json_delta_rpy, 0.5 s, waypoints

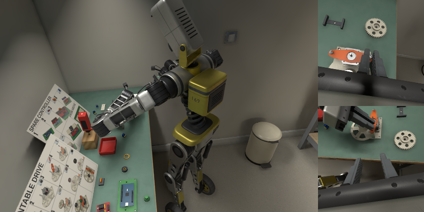R 376 -26 137, 28 62 -73, 91 -42 -1, 42. L 447 96 83, 52 -48 -71, -67 -74 0, 8. Base. Camera -508 727 902, 58 -53 -61, -71 -70 -6

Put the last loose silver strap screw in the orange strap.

{"right": {"position": {"x": 0.3, "y": -0.1, "z": -0.2}}, "left": {"position": {"x": 0.1, "y": 0.2, "z": -10.7}, "rotation": {"roll": 0.0, "pitch": 0.0, "yaw": 0.5}, "grip": 0.00}}
